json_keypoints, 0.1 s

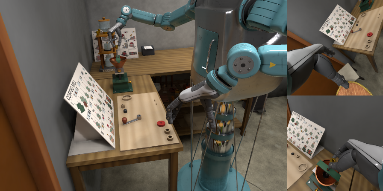R 485 -477 295, -7 40 -91, 98 18 0, 7, tips 15 31 124, 15 62 126, 7 45 63. L 309 350 241, 0 0 -100, -86 50 0, 96, tips 15 12 123, 21 -106 124, 4 -106 125. Base. Camera 509 822 588, -12 -88 -46, -99 16 -5
{"right": {"points": [493.1, -525.1, 404.5, 471.4, -479.6, 294.8, 498.1, -474.8, 294.8], "thumb": [15.1, 31.2, 124.3], "index": [15.3, 62.0, 125.6], "middle": [6.7, 44.6, 63.0]}, "left": {"points": [308.7, 349.6, 361.4, 258.9, 379.0, 241.3, 359.2, 320.6, 241.5], "thumb": [15.1, 12.0, 123.1], "index": [21.2, -105.6, 124.2], "middle": [4.1, -106.2, 125.3]}, "base": [0.0, 0.0, 0.000]}

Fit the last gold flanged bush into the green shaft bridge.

{"right": {"points": [493.0, -525.0, 391.5, 474.9, -479.0, 281.8, 494.6, -475.5, 281.8], "thumb": [16.1, 39.8, 121.7], "index": [16.4, 52.8, 123.1], "middle": [6.6, 44.7, 63.1]}, "left": {"points": [308.6, 349.7, 361.4, 258.9, 379.1, 241.3, 359.1, 320.8, 241.5]}}
